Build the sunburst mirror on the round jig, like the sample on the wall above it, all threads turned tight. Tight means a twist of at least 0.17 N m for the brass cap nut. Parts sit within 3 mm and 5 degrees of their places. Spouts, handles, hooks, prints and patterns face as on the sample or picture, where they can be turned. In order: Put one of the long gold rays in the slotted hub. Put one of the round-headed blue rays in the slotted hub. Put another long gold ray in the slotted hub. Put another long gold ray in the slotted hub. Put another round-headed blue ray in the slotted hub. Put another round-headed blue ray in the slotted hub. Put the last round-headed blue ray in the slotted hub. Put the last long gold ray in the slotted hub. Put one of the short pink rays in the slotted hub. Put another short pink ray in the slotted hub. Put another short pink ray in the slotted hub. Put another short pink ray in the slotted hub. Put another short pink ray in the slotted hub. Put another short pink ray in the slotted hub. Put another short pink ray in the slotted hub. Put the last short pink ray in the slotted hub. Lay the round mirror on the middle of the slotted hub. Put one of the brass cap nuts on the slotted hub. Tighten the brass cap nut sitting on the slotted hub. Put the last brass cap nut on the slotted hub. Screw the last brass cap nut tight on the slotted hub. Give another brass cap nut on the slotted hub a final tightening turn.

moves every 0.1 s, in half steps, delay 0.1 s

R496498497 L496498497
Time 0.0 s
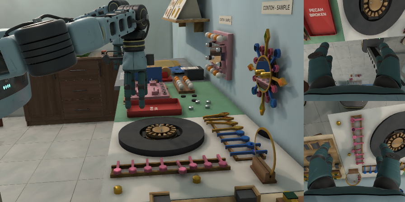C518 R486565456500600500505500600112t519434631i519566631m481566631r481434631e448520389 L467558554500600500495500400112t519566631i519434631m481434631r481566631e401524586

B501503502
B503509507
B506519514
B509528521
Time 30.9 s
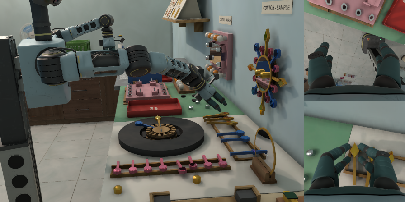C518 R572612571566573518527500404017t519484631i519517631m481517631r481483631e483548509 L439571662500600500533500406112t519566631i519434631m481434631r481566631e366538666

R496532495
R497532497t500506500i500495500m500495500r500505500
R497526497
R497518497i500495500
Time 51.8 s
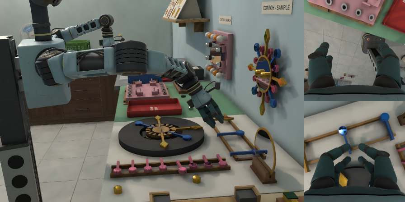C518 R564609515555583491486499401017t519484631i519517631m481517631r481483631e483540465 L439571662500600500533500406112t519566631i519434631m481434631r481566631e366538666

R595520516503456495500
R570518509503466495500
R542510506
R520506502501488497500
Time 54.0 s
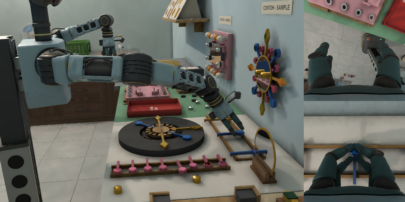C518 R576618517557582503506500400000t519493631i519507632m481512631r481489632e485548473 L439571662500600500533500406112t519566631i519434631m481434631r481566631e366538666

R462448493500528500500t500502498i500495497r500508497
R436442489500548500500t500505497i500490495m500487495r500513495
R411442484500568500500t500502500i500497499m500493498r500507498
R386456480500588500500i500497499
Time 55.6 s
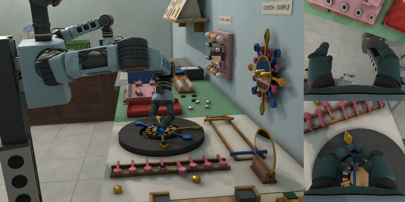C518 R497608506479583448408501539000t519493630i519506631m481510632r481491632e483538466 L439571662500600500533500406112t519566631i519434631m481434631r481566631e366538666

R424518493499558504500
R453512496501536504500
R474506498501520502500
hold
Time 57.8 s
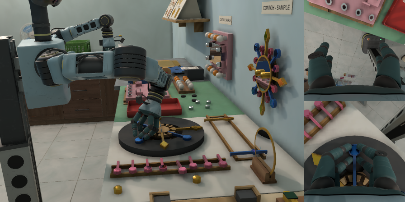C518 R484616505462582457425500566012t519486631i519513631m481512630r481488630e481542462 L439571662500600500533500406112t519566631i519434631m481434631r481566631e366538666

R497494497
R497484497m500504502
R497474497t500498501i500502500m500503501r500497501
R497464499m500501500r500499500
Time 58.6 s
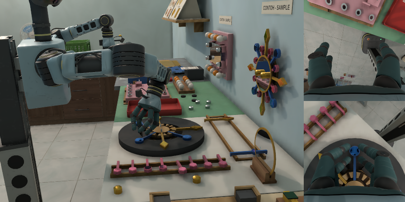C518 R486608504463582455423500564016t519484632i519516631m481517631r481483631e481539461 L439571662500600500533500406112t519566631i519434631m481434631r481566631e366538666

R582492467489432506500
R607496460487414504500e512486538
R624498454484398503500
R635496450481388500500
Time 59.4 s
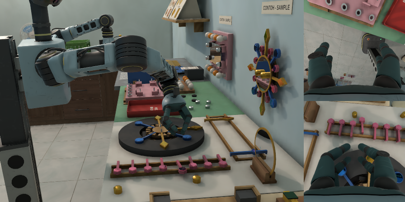C518 R524607490523571434406500467017t519483632i519516631m481516631r481484631e481535463 L439571662500600500533500406112t519566631i519434631m481434631r481566631e366538666

R633498451485382486500e448540391
R633504449488382483500e436546384
R630510448489384480500e427546391
R619516451491392480500e431548409
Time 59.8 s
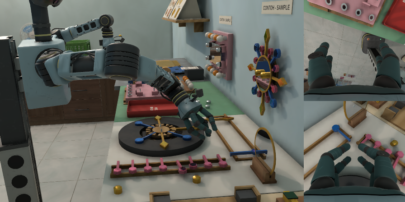C518 R551607482568563463452500412017t519483632i519516631m481516631r481484631e472542446 L439571662500600500533500406112t519566631i519434631m481434631r481566631e366538666

R603522454494404481500e443542432
R581520464497422484500e461532456
R558518471498440488500e476526476 Le500498500
R534510483499462492500
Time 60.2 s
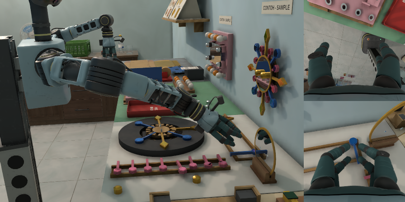C518 R566611477582557495494500400017t519483632i519516631m481516631r481484631e465548437 L439571662500600500533500406112t519566631i519434631m481434631r481566631e366538666

hold
hold
hold
hold
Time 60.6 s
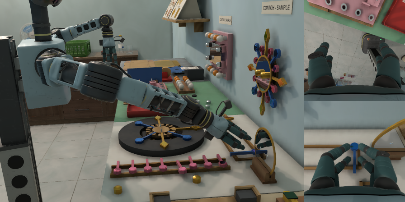C518 R569611476584555504506500400017t519483632i519516631m481516631r481484631e464549436 L439571662500600500533500406112t519566631i519434631m481434631r481566631e366538666

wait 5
R496498501
hold
hold
hold
R504510499
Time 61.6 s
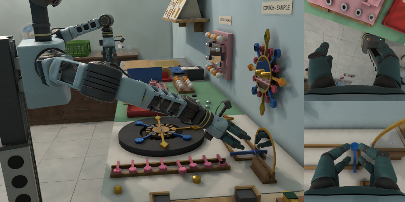C518 R569612476584555505506500400017t519483632i519516631m481516631r481484631e464549436 L439571662500600500533500406112t519566631i519434631m481434631r481566631e366538666

R508522499
R513532500
R513532502t500506500i500495500m500494500r500505500
R509528501
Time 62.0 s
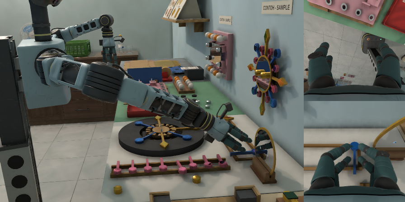C518 R570615476584555505506500400017t519483632i519516631m481516631r481484631e466550439 L439571662500600500533500406112t519566631i519434631m481434631r481566631e366538666

R503518501t500506500m500494500r500505500
R499510498t500506500i500495500m500494500r500505500
R497504499t500506500i500495500m500494500r500505500
Rt500506499i500495500m500499499r500501499
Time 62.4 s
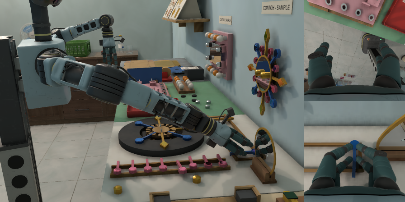C518 R571618476584555505506500400003t519491632i519511631m481510632r481488632e467551440 L439571662500600500533500406112t519566631i519434631m481434631r481566631e366538666

R498498501i500495500r500500499
R496486499i500498499m500495498r500504498
R488472502t500505497i500493496m500489496r500510496
R473458513502496499500t500504498i500496497m500491497r500508497
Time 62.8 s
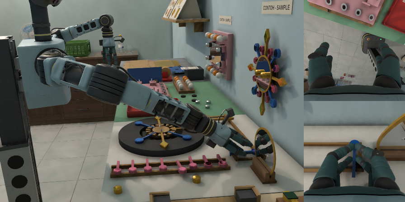C518 R571618476584555505506500400000t519494631i519508631m481510631r481488631e467551439 L439571662500600500533500406112t519566631i519434631m481434631r481566631e366538666

R459448528500490500500i500496498r500508498
R451442551500482500500
R448442575500474500500
R434456597500466500500
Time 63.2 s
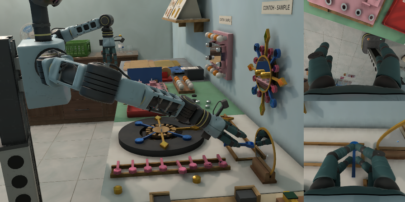C518 R565609482583555510512500401000t519495631i519508631m481509631r481489632e462548434 L439571662500600500533500406112t519566631i519434631m481434631r481566631e366538666

R416474613500460500500
R400488622502456499500
R393496625502454499500
R393498625502454499500
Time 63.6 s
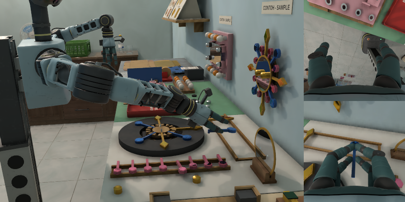C518 R551605500579555527533500406000t519495631i519508631m481509631r481489632e459549432 L439571662500600500533500406112t519566631i519434631m481434631r481566631e366538666

R393500626500454500500t500502499
R393506626500454500500
R395514626500454500500i500496498
R401522616500458500500
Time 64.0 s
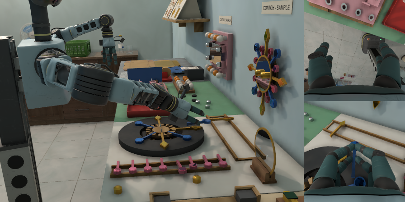C518 R534606521570555546555499417000t519495631i519508631m481509631r481489632e461550434 L439571662500600500533500406112t519566631i519434631m481434631r481566631e366538666

R413524601503462501500e530520528
R429522579503470501500i500497499e522528522
R447520559503478501500e514536517
R467512536500486500500e507528510
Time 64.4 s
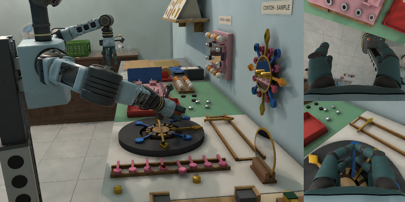C518 R519610539558554560572500430000t519495631i519508631m481509631r481489632e465554437 L439571662500600500533500406112t519566631i519434631m481434631r481566631e366538666

R482506516
hold
hold
hold
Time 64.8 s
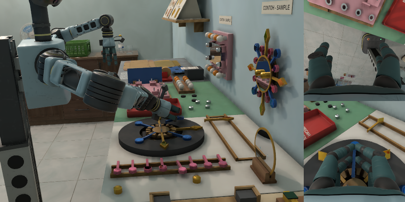C518 R517611541556555562574500433000t519495631i519508631m481509631r481489632e465556438 L439571662500600500533500406112t519566631i519434631m481434631r481566631e366538666

hold
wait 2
R502508499500494500500
R502514499500490500500
R502520499
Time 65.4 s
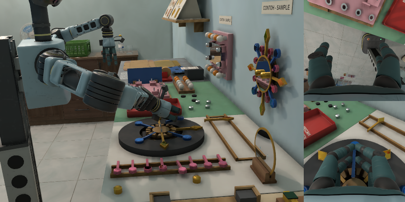C518 R518612541555555563576500435000t519495631i519508631m481509631r481489632e465556438 L439571662500600500533500406112t519566631i519434631m481434631r481566631e366538666

R499520498e498514501
R497516499e496520499
R497512497t500502499r500507497
R497506499t500499500i500499499m500496498r500505498
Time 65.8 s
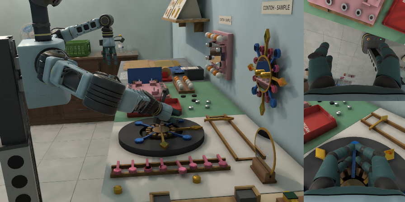C518 R518615541554555564577500436000t519495631i519508631m481509631r481489632e464558438 L439571662500600500533500406112t519566631i519434631m481434631r481566631e366538666

R497502499t500493500i500504500m500501499r500500499
Rt500490500i500507500m500505499r500497499
Rm500505500
Rm500505500r500497500
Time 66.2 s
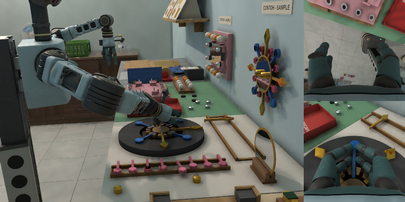C518 R517615541554555564577500436010t519487631i519513631m481512631r481487631e464559438 L439571662500600500533500406112t519566631i519434631m481434631r481566631e366538666

Ri500501501m500505501r500498500
R500496500r500499500
R500490500
R500482500
R497472499t500499501i500502500m500502500r500498500
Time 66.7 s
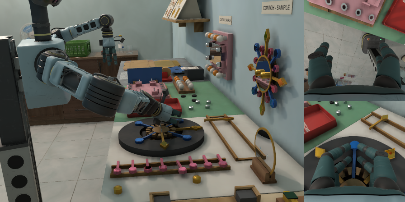C518 R518614542554555564577500436013t519485631i519514631m481516631r481485631e464558438 L439571662500600500533500406112t519566631i519434631m481434631r481566631e366538666

R497466499m500501500
R502462499t500499500
R519466507495508504500
R538470515490516509500
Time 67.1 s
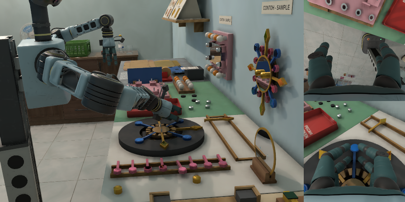C518 R518609542554555564577500436016t519484631i519516631m481517631r481484631e464556437 L439571662500600500533500406112t519566631i519434631m481434631r481566631e366538666

R569482524484530516500
R593490533483542520500
R618496540483554520500e581498615
R636498545488564516500e580500638
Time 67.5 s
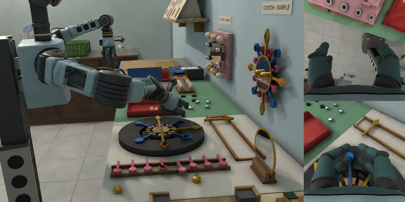C518 R533607546559566547562501421017t519484631i519516631m481517631r481484631e475555450 L439571662500600500533500406112t519566631i519434631m481434631r481566631e366538666

R647502545496570506500e569506650
R647508545502572493500
R633514541505566482500 L497498499
R615520537506560473500
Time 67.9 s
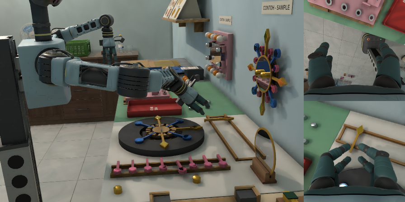C518 R554608553569568523532500405017t519484631i519516631m481517631r481483631e485557474 L439571662500600500533500406112t519566631i519434631m481434631r481566631e366538666

R589522528505548471500
R566518521504536472500e496526604
R537512511502522480500e495514569
Re498504539
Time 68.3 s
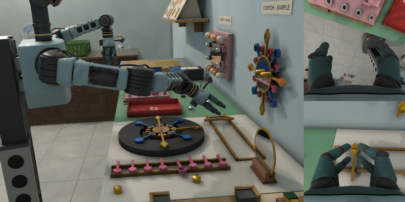C518 R570611557582557505506500400017t519484631i519516631m481517631r481483631e485561492 L439571662500600500533500406112t519566631i519434631m481434631r481566631e366538666

hold
hold
hold
R499500498
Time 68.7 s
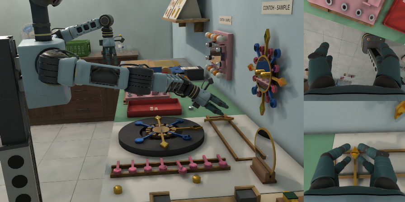C518 R571611558584555502503500400017t519484631i519516631m481517631r481483631e485561493 L439571662500600500533500406112t519566631i519434631m481434631r481566631e366538666

hold
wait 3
R499498496
R498498494
hold
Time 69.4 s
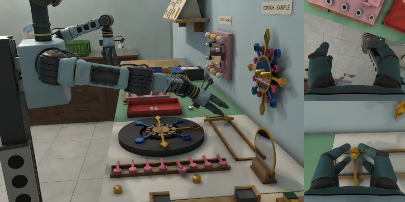C518 R571612558584555502503500400017t519484631i519516631m481517631r481483631e485561493 L439571662500600500533500406112t519566631i519434631m481434631r481566631e366538666

hold
R499498496
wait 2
R499510496
R499522496e497506509
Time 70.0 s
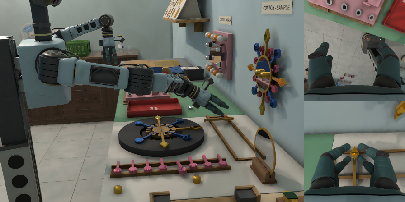C518 R571612557584555502503500400017t519484631i519516631m481517631r481483631e485562493 L439571662500600500533500406112t519566631i519434631m481434631r481566631e366538666

R499532496e499504517
R499534496t500504500i500494500m500494500r500505500e497502516
R497528499e500502519
R499518496t500504500i500494500r500505500e500500515
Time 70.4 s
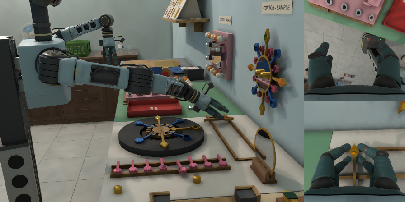C518 R571617557584554502503500400011t519486631i519513632m481514631r481486631e485562495 L439571662500600500533500406112t519566631i519434631m481434631r481566631e366538666

Rt500504500i500494500m500494500r500505500
R499502496t500504500i500494500m500494500r500505500
Rt500504500i500494500m500497500r500503500
R497498499t500504500m500500499r500500499
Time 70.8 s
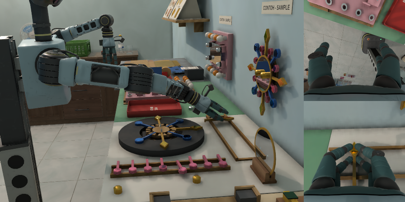C518 R571618557584554502503500400000t519491631i519507632m481510632r481489632e485562496 L439571662500600500533500406112t519566631i519434631m481434631r481566631e366538666

R497488499t500504500m500500499r500500499
R497474497500502500500t500501499i500497498m500495498r500504498e505482503
R487458492500514506500t500503498i500491496m500489496r500510497
R472448486500530515500t500502499i500493497m500491498r500508498
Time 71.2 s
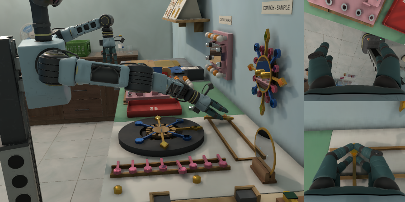C518 R571615557584555501501500400000t519492631i519505631m481509631r481489631e485559495 L439571662500600500533500406112t519566631i519434631m481434631r481566631e366538666

R451442478504550524500t500502499m500492498
R430440472505570530500
R408438462511590534500m500493497
R393442454515606535500
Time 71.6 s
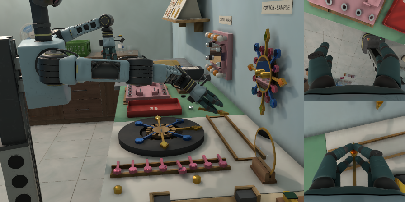C518 R561606552571567476467501406000t519492631i519504631m481509632r481489632e485554500 L439571662500600500533500406112t519566631i519434631m481434631r481566631e366538666

R381454450519616532500
R374470448521620525500
R370486447519620519500e496498514
R368494448514620512500e501490496
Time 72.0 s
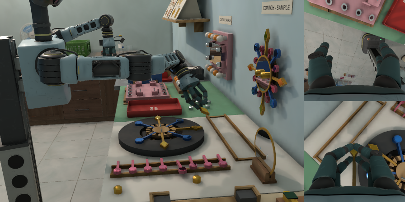C518 R541601544534580451416502445000t519492631i519504631m481509632r481489632e485552504 L439571662500600500533500406112t519566631i519434631m481434631r481566631e366538666

R368498448509622508500t500502499i500496498e506466486
R367498450504622505500e505450475 Le500500500
R367496452497622503500e505446469 Le503498501
R368498454491622505500e506458460
